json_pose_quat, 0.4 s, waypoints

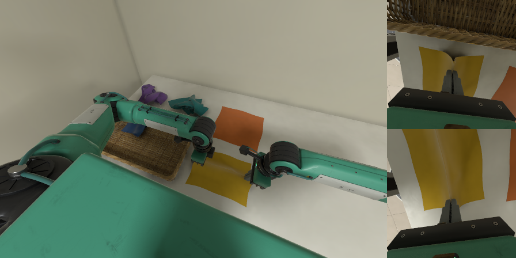R 385 -102 61, 1 18 -98, 100 0 1, 2. L 381 93 64, 0 -4 -100, 100 -1 0, 2. Base. Head 22 52. Camera 124 28 624, 57 23 -79, 38 -93 0
{"right": {"position": [0.385, -0.102, 0.061], "rotation": [0.060, -0.702, -0.706, -0.067], "gripper": 0.002}, "left": {"position": [0.381, 0.093, 0.064], "rotation": [0.013, 0.709, 0.705, -0.016], "gripper": 0.002}, "base": [0.000, 0.000, 0.000], "head": [0.385, 0.906]}

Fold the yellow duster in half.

{"right": {"position": [0.378, -0.111, 0.111], "rotation": [0.058, -0.700, -0.709, -0.061], "gripper": 0.000}, "left": {"position": [0.374, 0.084, 0.115], "gripper": 0.004}}
